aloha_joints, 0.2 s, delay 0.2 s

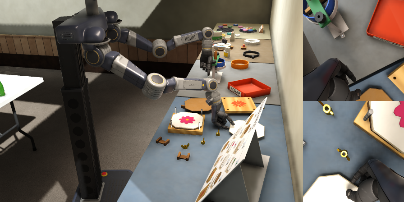R joints 15 65 -78 39 50 -62 -134, 708 -210 873, 81 -24 -53, -51 16 -85, 6, tips 15 31 125, 15 61 125, 6 44 74, -10 40 66, -21 39 60. L joints 9 70 -13 33 18 -103 81, 652 203 1003, -10 -67 -74, -11 -73 67, 10, tips 15 -29 124, 15 -65 125, 7 -43 74, -10 -40 66, -21 -39 59. Torso joints 650. Base. Camera 394 -1524 1658, -5 90 -44, 100 3 -5
[0.150, 1.230, -0.223, 0.569, 0.308, -1.800, 1.411, 0.10, 0.015, -0.029, 0.124, 0.015, -0.065, 0.125, 0.007, -0.043, 0.074, -0.010, -0.040, 0.066, -0.021, -0.039, 0.059, 0.262, 1.130, -1.363, 0.672, 0.871, -1.075, -2.342, 0.07, 0.015, 0.031, 0.125, 0.015, 0.061, 0.125, 0.006, 0.044, 0.074, -0.010, 0.040, 0.066, -0.021, 0.039, 0.060, 0.650, 0.000, 0.000, 0.000]

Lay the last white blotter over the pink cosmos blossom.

[0.149, 1.231, -0.223, 0.567, 0.308, -1.799, 1.411, 0.10, 0.015, -0.029, 0.124, 0.015, -0.065, 0.125, 0.006, -0.043, 0.073, -0.010, -0.040, 0.066, -0.021, -0.039, 0.059, 0.238, 1.138, -1.349, 0.619, 0.886, -1.059, -2.371, 0.07, 0.015, 0.032, 0.125, 0.015, 0.063, 0.126, 0.006, 0.043, 0.074, -0.010, 0.040, 0.067, -0.021, 0.039, 0.059, 0.650, 0.000, 0.000, 0.000]
